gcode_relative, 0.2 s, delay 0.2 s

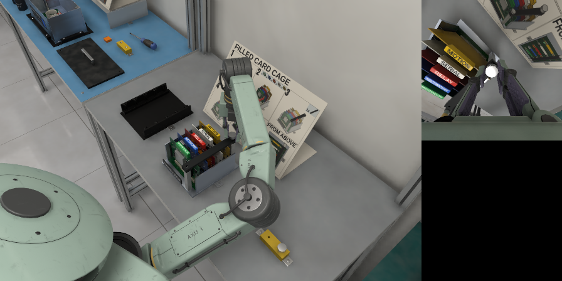R 759 -23 156, 0 0 -100, 37 -93 0, 23. Base. Camera 75 -324 989, 57 32 -76, 48 -88 0

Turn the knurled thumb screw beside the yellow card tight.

G91 G1 X0.0 Y0.0 Z0.0 A0.0 B0.0 C-24.0 S0.0
